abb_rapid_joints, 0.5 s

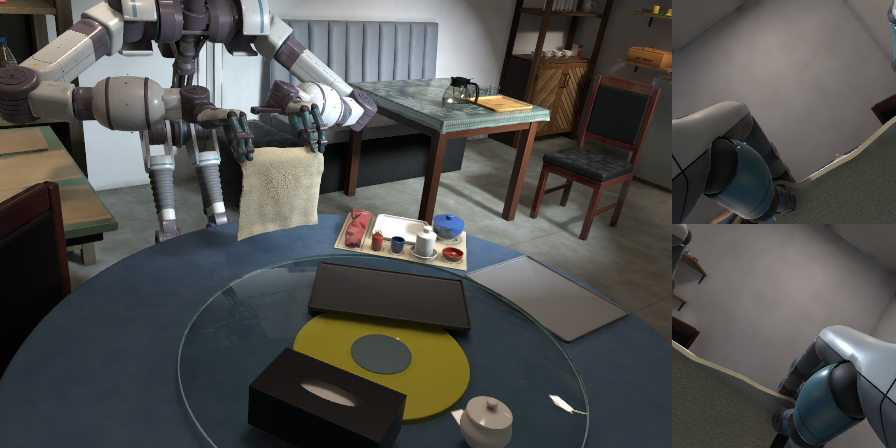R joints 84 49 -78 124 -12 -67 85, 763 -87 300, 71 8 -70, 70 8 71, 0, tips 22 50 152, 29 70 154, 6 68 153. L joints 65 43 -56 126 -16 -73 70, 753 116 306, 72 2 -69, -69 -2 -72, 0, tips 20 -46 154, 27 -64 155, 6 -61 155. Torso joints 482. Base. Camera 2048 -608 794, -76 48 -43, 49 86 9
T_ROB_R: MoveAbsJ [84.4,48.6,-78.3,123.5,-11.9,-66.7,84.9], vmax, fine, tool0;
T_ROB_R: g_MoveTo 0.0;
T_ROB_R: Set_thumb [22.1,50.2,151.8];
T_ROB_R: Set_index [29.4,70.2,154.2];
T_ROB_R: Set_middle [6.3,67.9,152.8];
T_ROB_L: MoveAbsJ [65.4,42.9,-56.2,125.6,-15.8,-73.1,70.4], vmax, fine, tool0;
T_ROB_L: g_MoveTo 0.0;
T_ROB_L: Set_thumb [19.5,-45.6,154.4];
T_ROB_L: Set_index [27.0,-63.7,155.0];
T_ROB_L: Set_middle [5.9,-60.9,154.8];
Set_torso [482.4];
Set_base [0.0,0.0,0.0];

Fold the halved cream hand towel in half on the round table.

T_ROB_R: MoveAbsJ [81.8,48.4,-79.2,122.5,-15.8,-66.3,86.8], vmax, fine, tool0;
T_ROB_R: Set_thumb [23.5,66.6,145.7];
T_ROB_R: Set_index [29.3,57.9,149.8];
T_ROB_R: Set_middle [5.8,65.4,151.9];
T_ROB_L: MoveAbsJ [62.7,43.3,-56.9,124.6,-18.7,-71.3,72.4], vmax, fine, tool0;
T_ROB_L: g_MoveTo 0.4;
T_ROB_L: Set_thumb [23.4,-73.2,144.8];
T_ROB_L: Set_index [28.3,-46.7,148.5];
T_ROB_L: Set_middle [6.6,-53.4,151.1];
Set_base [0.1,0.2,0.0];
